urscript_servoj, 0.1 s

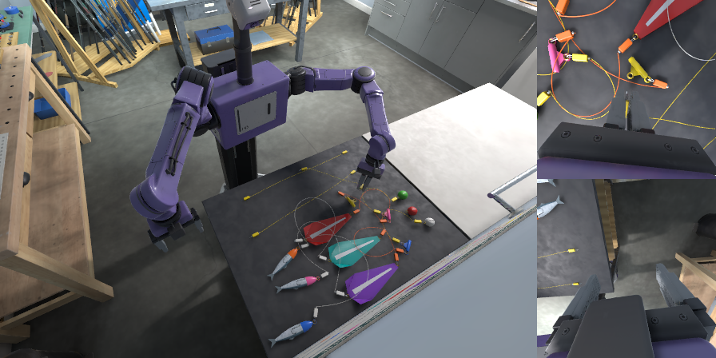R joints 151 -2 -42 81 49 -93 -14, 489 -469 274, 0 0 -100, 0 -100 0, 94. L joints 101 56 71 93 84 73 -47, 577 240 57, 17 -29 -94, -86 -51 0, 11. Torso joints 686. Base. Camera 857 -427 934, -49 33 -81, 55 83 1
servoj([2.6292, -0.0402, -0.7283, 1.4156, 0.8558, -1.6298, -0.2389]) # right
rq_move(0) # right
servoj([1.7595, 0.9699, 1.2477, 1.6168, 1.4700, 1.2805, -0.8217]) # left
rq_move(226) # left
set_torso([0.686])
set_base([0.000, 0.000, 0.0000])

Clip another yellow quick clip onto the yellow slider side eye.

servoj([2.6301, -0.0411, -0.7281, 1.4198, 0.8555, -1.6278, -0.2412]) # right
servoj([1.7018, 0.9186, 1.2548, 1.5665, 1.4943, 1.2394, -0.8985]) # left
rq_move(255) # left
set_base([0.000, 0.000, -0.0003])
